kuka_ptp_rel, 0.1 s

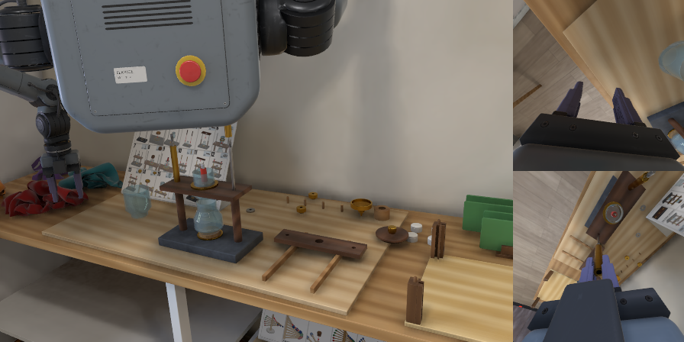R joints 124 24 -97 140 -70 25 103, 271 -75 401, -1 0 -100, 96 27 -1, 16. L joints 91 66 -121 105 -61 -7 -37, 399 400 143, 0 0 -100, 27 -96 0, 56. Torso joints 590. Base. Camera -848 -170 611, 94 3 -33, 1 -100 -7

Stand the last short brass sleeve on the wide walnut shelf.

R: PTP_REL {A1 -0.36, A2 -0.12, A3 -0.26, A4 0.13, A5 0.07, A6 -0.58, A7 0.10}
R: GRIP(0.2)
